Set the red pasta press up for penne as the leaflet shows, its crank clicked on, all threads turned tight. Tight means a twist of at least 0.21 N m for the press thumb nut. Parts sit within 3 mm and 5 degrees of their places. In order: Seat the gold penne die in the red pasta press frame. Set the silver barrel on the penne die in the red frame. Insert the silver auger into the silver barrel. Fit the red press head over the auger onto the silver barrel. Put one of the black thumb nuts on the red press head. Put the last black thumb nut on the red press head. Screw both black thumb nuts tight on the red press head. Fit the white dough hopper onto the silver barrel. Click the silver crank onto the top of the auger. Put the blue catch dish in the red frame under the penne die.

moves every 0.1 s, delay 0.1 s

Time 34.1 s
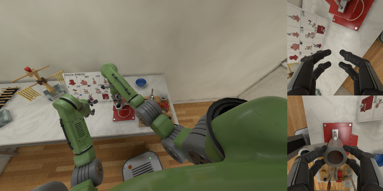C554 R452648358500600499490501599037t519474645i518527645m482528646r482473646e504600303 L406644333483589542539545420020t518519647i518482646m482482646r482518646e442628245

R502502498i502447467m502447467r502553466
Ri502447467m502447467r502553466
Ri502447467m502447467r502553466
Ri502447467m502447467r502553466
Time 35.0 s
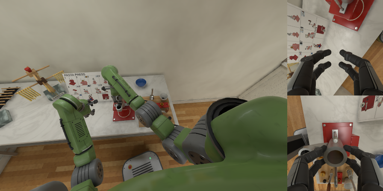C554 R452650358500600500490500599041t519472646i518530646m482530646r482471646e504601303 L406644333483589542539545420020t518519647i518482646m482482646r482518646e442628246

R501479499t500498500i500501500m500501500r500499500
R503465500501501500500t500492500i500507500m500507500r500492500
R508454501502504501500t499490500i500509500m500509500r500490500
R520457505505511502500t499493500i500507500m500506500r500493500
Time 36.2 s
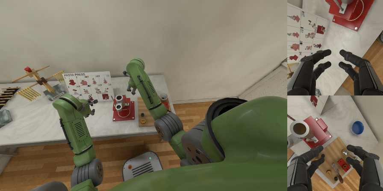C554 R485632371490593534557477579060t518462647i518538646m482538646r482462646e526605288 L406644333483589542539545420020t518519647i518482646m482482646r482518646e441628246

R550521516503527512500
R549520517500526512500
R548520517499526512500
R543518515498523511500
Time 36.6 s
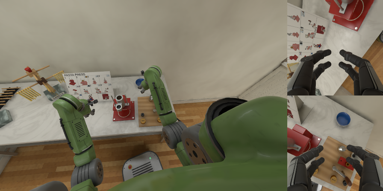C554 R507641379488589543588490546060t519462647i518538646m482538646r482462646e536612282 L406644333483589542539545420020t518519647i518482646m482482646r482518646e441628246

R533514511498518508500
R521507506499511505500
R509503502
hold
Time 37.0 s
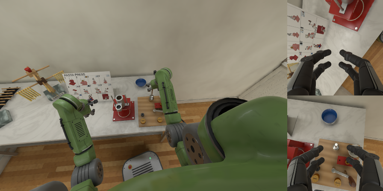C554 R519646383488589544597500526060t519462647i518538646m482538646r482462646e537613283 L406644333483589542539545420020t518519647i518482646m482482646r482518646e441628246

hold
hold
hold
hold
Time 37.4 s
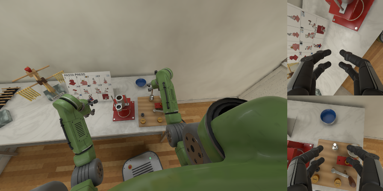C554 R519647384489589544597500525060t519462647i518538646m482538646r482462646e538613283 L406644333483589542539545420020t518519647i518482646m482482646r482518646e441628246

R499499499
hold
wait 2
R499513503t500506500i500495500m500495500r500506500
R497527508t500511500i500489500m500489500r500511500e499513505 Le500499501
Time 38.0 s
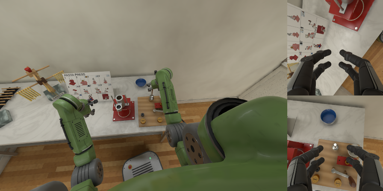C554 R519647384489589544597500525060t519462647i518538646m482538646r482462646e538613283 L406644333483589542539545420020t518519647i518482646m482482646r482518646e441628246

R497535509t500508500i500492500m500492500r500508500
R498535507t500511497i500484497m500484497r500516497
R499530503t500502500i500499500m500499500r500501500
R500522500t500503500i500497500m500497500r500504500
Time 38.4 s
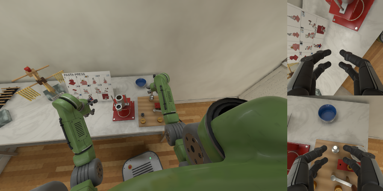C554 R518662387489589543597500525033t518475645i518524645m482524645r482476645e537618285 L406643333483589542539545420020t518519647i518482646m482482646r482518646e441627246

R500512498t500516496i500479494m500479494r500521493
Rt500500501i500500501m500500501r500500501
Rt500497501
hold
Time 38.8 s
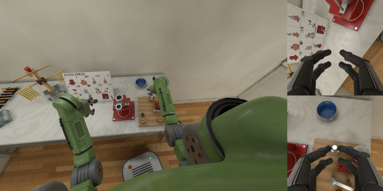C554 R518665387489589544597500525020t518481645i518517644m482517644r482484644e537619284 L406643333483589542539545420020t518519647i518482646m482482646r482518646e441627246

Rt500500501i500502501m500501501r500499501
Rt500505500i500496500m500496500r500505500
Rr500505500
Rt500506500i500496500m500496500r500505500
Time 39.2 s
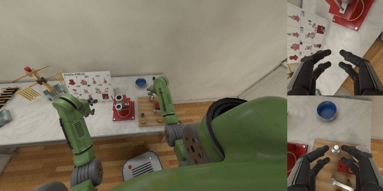C554 R518665387489589544597500525026t518479647i518522646m482521646r482480647e537619284 L406643333483589542539545420020t518519647i518482646m482482646r482518646e441627246

Rt500505500i500496500m500496500r500505500
Rt500505500i500496500m500496500r500505500
Rt500505500i500496500m500496500r500505500
Rt500505500i500496500m500496500r500505500
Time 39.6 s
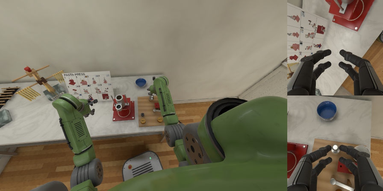C554 R518665387489589544597500525017t518484647i518518646m482518646r482484647e537619284 L406643333483589542539545420020t518519647i518482646m482482646r482518646e441627246

Rt500505500i500496500m500496500r500505500
Rt500505500i500496500m500496500r500505500
Rt500501500i500501500m500496500r500505500
Rt500500499m500496500r500505500
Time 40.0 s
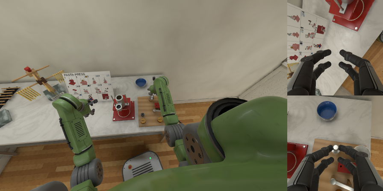C554 R518665387489589544597500525011t519489647i518516647m482513646r482490647e537619284 L406643333483589542539545420020t518519647i518482646m482482646r482518646e441627246

Rm500496500r500505500
Ri500499500m500496500r500504500
Rm500496500
Rm500495500
Ri500498499r500503499
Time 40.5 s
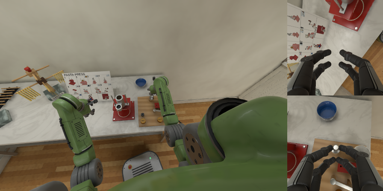C554 R518665387489589544597500525013t518488646i518516647m482508647r482494647e537619284 L406643333483589542539545420020t518519647i518482646m482482646r482518646e441627246

Rt500512495i500483493m500484492r500518491
Rt500521489i500469484m500471481r500531480
Rt500527484i500463477m500464473r500538471
Ri500464478m500465475r500537473
Ri500464478m500465475r500537473
hold
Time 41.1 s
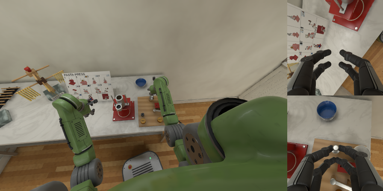C554 R518665387489589544597500525007t518490645i518514646m482506646r482496646e537619284 L406643333483589542539545420020t518519647i518482646m482482646r482518646e441627246

R500493499
R500486499
R500479499
R500476499
R500476499
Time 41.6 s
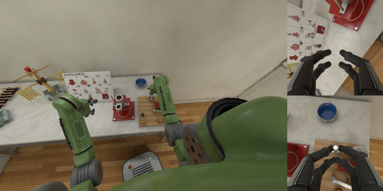C554 R518661387489589544597500525007t518490645i518514646m482506646r482496646e537618284 L406643333483589541539545420020t518519647i518482646m482482646r482518646e441627246

R500480499
R500487498
hold
hold
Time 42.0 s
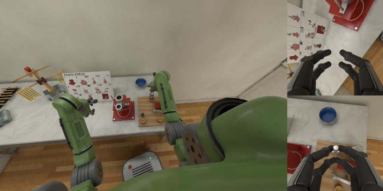C554 R518654387489589544597500525007t518490645i518514646m482506646r482496646e537615285 L406643333483589542539545420020t518519647i518482646m482482646r482518646e441627246

R501499499
R500498499
R495491496501499500500
R486481492501498500500
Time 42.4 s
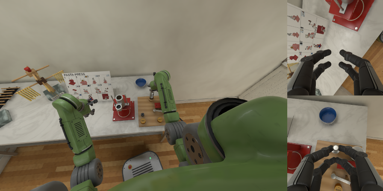C554 R518654387489589544597500525007t518490645i518514646m482506646r482496646e537615285 L406643333483589542539545420020t518519647i518482646m482482646r482518646e441627246

R477469487500496500500
R471460483500494500500
R467456482500493500500
R466455482500493500500
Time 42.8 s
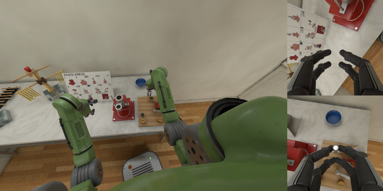C554 R508641382486589543595500531007t518490645i518514646m482506646r482496646e535610284 L406643333483589541539545420020t518519647i518482646m482482646r482518646e441627246

R466455482500493500500
R466455482500492500500
R467455482499492500500
R467455482499493501500
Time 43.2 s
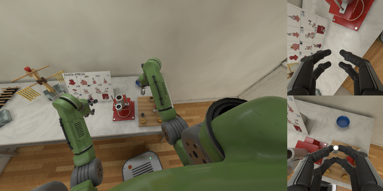C554 R496626376483589542592499539007t518490645i518514646m482506646r482496646e532606286 L406643333483589542539545420020t518519647i518482646m482482646r482518646e441627246

R466455482500493501500
R466455481500493500500
R467455481500493500500
R466456481500493500500e477480516
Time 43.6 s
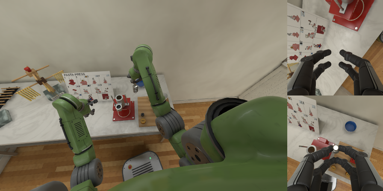C554 R482608369479589540588499548007t518490645i518514646m482506646r482496646e525600291 L406643333483589541539545420020t518519647i518482646m482482646r482518646e441627246

R463463480500492500500e477482512
R459472478500491501500
R459493478500491501500
R462513479501492501500
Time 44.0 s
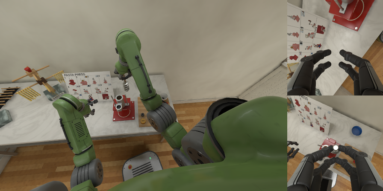C554 R467594361475589537582499558007t518490645i518514646m482506646r482496646e516593295 L406644333483589541540545420020t518519647i518482646m482482646r482518646e442628245

R473526484501494501500
R484526490501496501500
R494518495
hold
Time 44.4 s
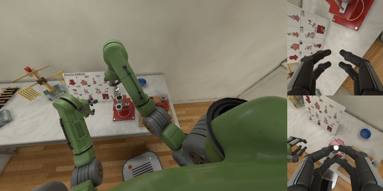C554 R454603355471589535576499565007t518491645i518514646m482506646r482496646e512601293 L406643333483589542540545420020t518519647i518482646m482482646r482518646e442628246

hold
R502498499
hold
hold
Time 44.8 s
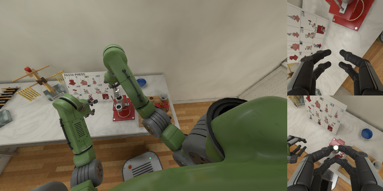C554 R454604355471589535576499565007t518491645i518514646m482506646r482496646e512601292 L406643333483589542539545420020t518519647i518482646m482482646r482518646e442628246

hold
hold
hold
R501499497500500500500
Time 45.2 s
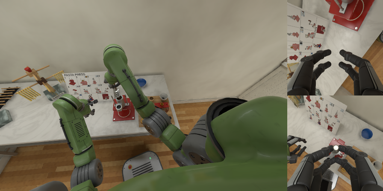C554 R454604355471589535576499565007t518491645i518514646m482506646r482496646e512601292 L406643333483589542539545420020t518519647i518482646m482482646r482518646e442628246

R500501496499500499500
R500503496
R501504498
R502506499
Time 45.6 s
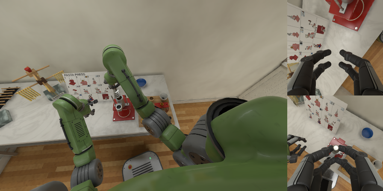C554 R453605354472589534576499565007t518491645i518514646m482506646r482496646e512601292 L406643333483589542539545420020t518519647i518482646m482482646r482518646e442628246

R502506499
R502505499
R502504499
R502504499
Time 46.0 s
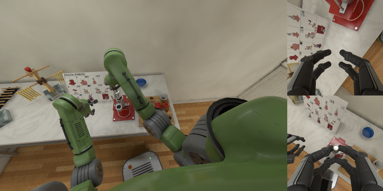C554 R454608354472590534576499565007t518491645i518514646m482506646r482496646e513603292 L406643333483589542539545420020t518519647i518482646m482482646r482518646e442628246

R502504499e504502499
R502504499e504502499
R502505499e503503499
R501504499e501503499
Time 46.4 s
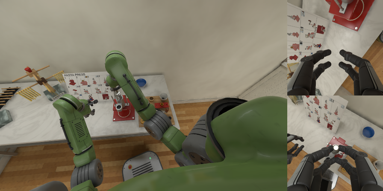C554 R454611354471589534576499565007t518491645i518514646m482506646r482496646e514604291 L406644333483589542540545420020t518519647i518482646m482482646r482518646e442628246

hold
hold
hold
R500496499
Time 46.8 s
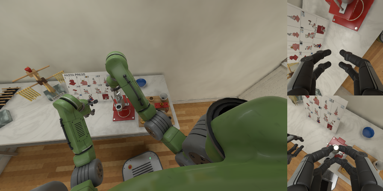C554 R454611355471589535576499565007t519491645i518514646m482506646r482496646e514605291 L406644333483589542539545420020t518519647i518482646m482482646r482518646e441628246

R500489499
R500483499
R501481499
R502487498
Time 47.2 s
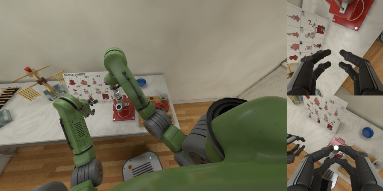C554 R454606354472590534576499565007t518491645i518514646m482506646r482496646e513600291 L406644333483589541539545420020t518519647i518482646m482482646r482518646e442628245

hold
hold
hold
R499499499501499501500
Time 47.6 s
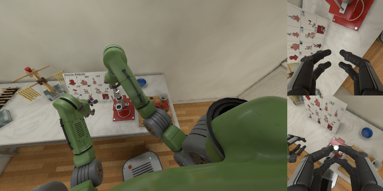C554 R454605354472590534576499565007t518491645i518514646m482506646r482496646e513600292 L406644333483589542539545420020t518519647i518482646m482482646r482518646e442628246

R497501498501500502500
R498503497501500502500
R500504498
R501504499
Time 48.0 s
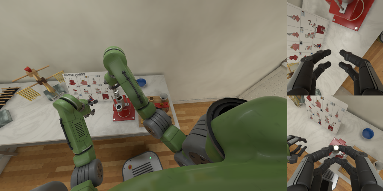C554 R453607354470589535576500565007t518491645i518514646m482506646r482496646e513602291 L406644333483589542539545420020t518519647i518482646m482482646r482518646e442628245

R502505499
R502505499
R502505499
R502504499
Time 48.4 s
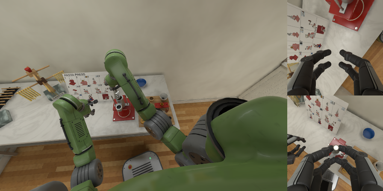C554 R453609354470589535576500565007t518491645i518514646m482506646r482496646e514603291 L406644333483589542539545420020t518519647i518482646m482482646r482518646e442628246

R503504499t500524486i500463477
R502505500
R501506500
hold
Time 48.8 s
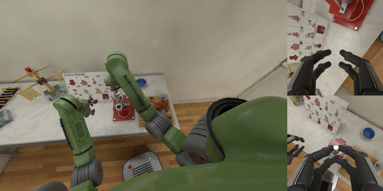C554 R453611355469588536576500565007t518491645i518514646m482506646r482496646e514605291 L406644333483589542539545420020t518519647i518482646m482482646r482518646e441628246

hold
hold
hold
R500498499
R500490499
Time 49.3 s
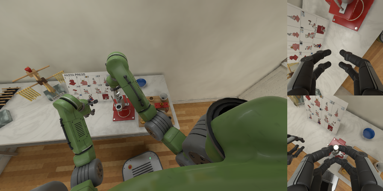C554 R453611355469588536576500565007t519491645i518514646m482506646r482496646e514605291 L406644333483589542539545420020t518519647i518482646m482482646r482518646e441628246

R500484499
R501481499
R502488498
hold
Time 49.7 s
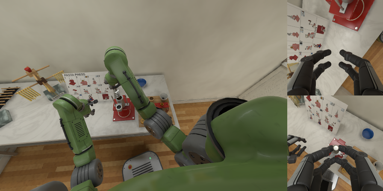C554 R454606355470589535576500565007t518491645i518514646m482506646r482496646e514601291 L406644333483589541539545420020t518519647i518482646m482482646r482518646e442628245

R501497498
hold
hold
R501500498
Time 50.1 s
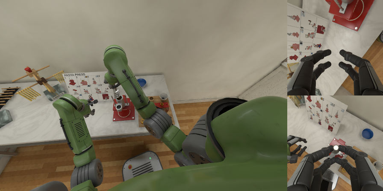C554 R453605355470589535576500565007t518491645i518514646m482506646r482496646e513600291 L406644333483589542539545420020t518519647i518482646m482482646r482518646e442628246

R501501496501500499500
R501502496
R501502497
R501504499
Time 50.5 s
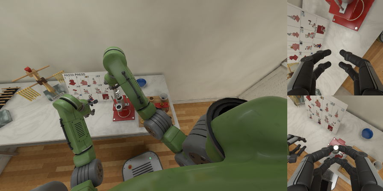C554 R453606354471589536576499565007t518491645i518514646m482506646r482496646e513601291 L406644333483589542539545420020t518519647i518482646m482482646r482518646e442628246

R501506499
R502506499
R502505499
R502503500e500505502
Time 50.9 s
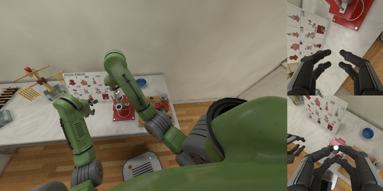C554 R454609354471589536576499565007t518491645i518514646m482506646r482496646e514603290 L406644333483589542539545420020t518519647i518482646m482482646r482518646e442628246

R503503500e499506502 Le499500502
R502504499
R501505499
hold
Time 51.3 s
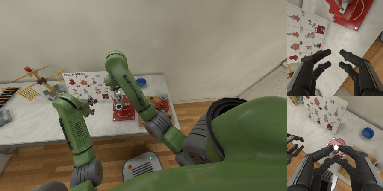C554 R454610354470589536576499565007t518491645i518514646m482506646r482496646e514604290 L406643333483589542539545420020t518519647i518482646m482482646r482518646e442627246

R501503499
hold
hold
R500496499
R500489499
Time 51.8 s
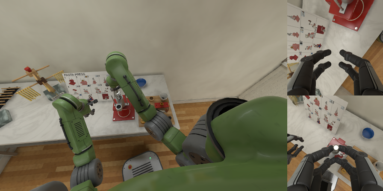C554 R454610355470588536576499565007t519491645i518514646m482506646r482496646e514605290 L406643333483589542539545420020t518519647i518482646m482482646r482518646e441627246

R500483499
R501481498
R502487497
hold
